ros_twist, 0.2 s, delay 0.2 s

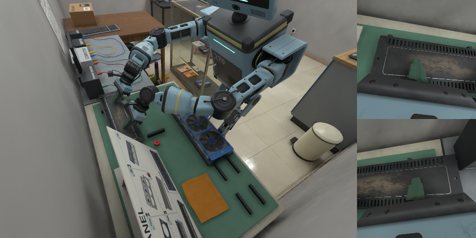R 742 -125 898, 64 7 -76, 11 -99 0, 0. L 744 74 898, 65 -5 -76, -9 -100 -2, 0. Base. Camera 788 614 1515, -36 -56 -75, -87 48 5

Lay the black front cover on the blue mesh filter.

right_twist: {linear: {x: -0.020, y: -0.196, z: 0.032}, angular: {x: 0.00, y: -0.02, z: -0.22}}
right_gripper: {position: 0.000}
left_twist: {linear: {x: -0.020, y: 0.192, z: 0.033}, angular: {x: -0.03, y: -0.03, z: 0.18}}
left_gripper: {position: 0.000}
cmd_vel: {linear: {x: 0.000, y: 0.000}, angular: {z: 0.00}}
